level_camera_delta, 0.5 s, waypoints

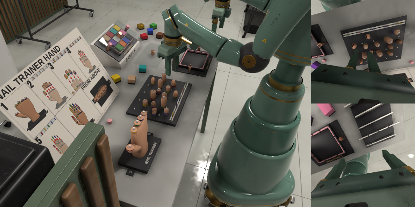R 311 586 1208, 0 100 0, 49 0 87, 110. L 66 576 841, 1 100 0, -70 1 -71, 28. Base. Camera 693, 1 67 75, 100 -1 0

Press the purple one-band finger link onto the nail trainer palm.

R500500500 L475537448500540500500 B500500500
